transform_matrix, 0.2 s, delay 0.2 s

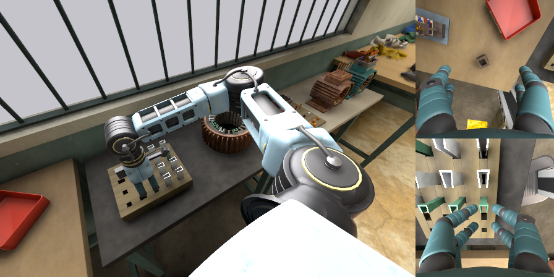R 426 -139 97, 0 0 -100, -96 28 0, 22, tips 19 -19 131, 19 19 131, -19 20 132, -19 -20 132. L 511 295 287, 0 0 -100, 0 -100 0, 112, tips 19 66 131, 19 -66 131, -19 -66 131, -19 66 131. Base. Head -49 46. Camera 107 -60 591, 45 -52 -72, -75 -66 0
right matrix: -0.279 -0.960 -0.001 0.426 -0.960 0.279 -0.001 -0.139 0.002 0.001 -1.000 0.097; gripper: 0.022; thumb: 0.019 -0.019 0.131; index: 0.019 0.019 0.131; middle: -0.019 0.020 0.132; ring: -0.019 -0.020 0.132
left matrix: 1.000 0.001 -0.002 0.511 0.001 -1.000 -0.001 0.295 -0.002 0.001 -1.000 0.287; gripper: 0.112; thumb: 0.019 0.066 0.131; index: 0.019 -0.066 0.131; middle: -0.019 -0.066 0.131; ring: -0.019 0.066 0.131
base: 0.000 0.000 0.000
head: -0.853 0.808

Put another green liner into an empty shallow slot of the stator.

right matrix: -0.280 -0.960 0.000 0.426 -0.960 0.280 -0.001 -0.141 0.001 -0.001 -1.000 0.096; thumb: 0.019 -0.020 0.131; index: 0.019 0.020 0.131; middle: -0.019 0.019 0.132
left matrix: 1.000 0.001 -0.001 0.511 0.001 -1.000 -0.001 0.295 -0.001 0.001 -1.000 0.287
head: -0.851 0.807
